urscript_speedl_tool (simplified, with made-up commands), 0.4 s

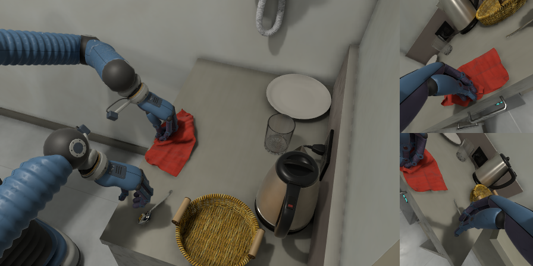R -183 786 447, -5 100 0, 100 5 1, 20, tips 15 24 144, 23 59 142, 6 59 142, -11 60 137. L -122 836 686, 1 100 0, -98 1 18, 0, tips 14 -31 144, 23 -43 143, 6 -43 142, -10 -41 137. Camera 1613, 0 77 64, 100 1 0

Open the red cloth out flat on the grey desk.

right: speedl(in_tool([0.000, 0.000, 0.000, 0.00, 0.00, 0.00]), a=5)
right: rq_move(210)
right: set_thumb([0.000, 0.000, 0.000])
right: set_index([0.000, 0.000, 0.000])
right: set_middle([0.000, 0.000, 0.000])
right: set_ring([0.000, 0.000, 0.000])
left: speedl(in_tool([-0.025, -0.013, -0.081, -0.08, -0.01, 0.22]), a=5)
left: rq_move(255)
left: set_thumb([0.000, 0.000, 0.000])
left: set_index([0.000, 0.000, 0.000])
left: set_middle([0.000, 0.000, 0.000])
left: set_ring([0.000, 0.000, 0.000])
